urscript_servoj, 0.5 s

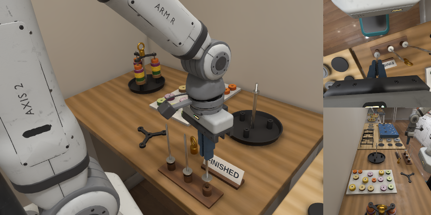R joints -2 -6 142 0 44 4, 340 8 1007, -1 0 -100, 4 100 0, 5. Torso joints 500. Base. Camera 72 -319 1393, 39 76 -52, 85 -52 -11
servoj([-0.0271, -0.0960, 2.4748, 0.0002, 0.7714, 0.0641])
rq_move(243)
set_torso([0.500])
set_base([0.000, 0.000, 0.0000])

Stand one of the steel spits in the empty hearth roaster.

servoj([-0.0807, 0.0467, 2.1553, 0.0006, 0.9476, 0.1174])
rq_move(255)
set_base([0.000, 0.000, -0.0001])
